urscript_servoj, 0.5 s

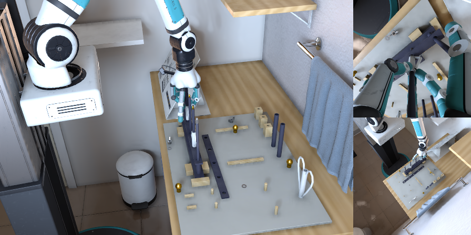R joints -23 38 122 -3 19 35, 454 160 903, 1 -1 -100, 99 -17 1, 10, tips 0 -13 146, 90 -29 145, 8 11 146, -8 12 146, -89 -29 145. Torso joints 801. Camera 199 -989 1635, 15 82 -55, 97 -22 -6
servoj([-0.3938, 0.6625, 2.1323, -0.0451, 0.3395, 0.6044])
rq_move(238)
set_thumb([0.000, -0.013, 0.146])
set_index([0.090, -0.029, 0.145])
set_middle([0.008, 0.011, 0.146])
set_ring([-0.008, 0.012, 0.146])
set_little([-0.089, -0.029, 0.145])
set_torso([0.801])

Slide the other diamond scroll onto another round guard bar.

servoj([-0.3917, 0.6650, 2.1300, -0.0453, 0.3392, 0.6025])
rq_move(235)
set_thumb([0.000, -0.014, 0.146])
set_middle([0.008, 0.012, 0.146])
set_ring([-0.008, 0.013, 0.146])
